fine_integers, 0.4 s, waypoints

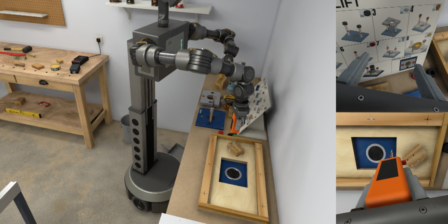R 618 -180 286, 1 0 -100, -50 87 0, 42. L 513 297 261, 70 -10 -71, -14 -99 0, 80. Base. Camera 825 -1256 1064, -41 71 -56, 86 51 2
61829,-18041,28620,-8084,30293,-29,4180,51261,29681,26123,28479,-2050,11729,7950,0,0,0

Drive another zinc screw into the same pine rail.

60886,-33631,27910,-7876,30353,40,3172,51184,29755,26145,28471,-2047,11741,7950,17,0,-2
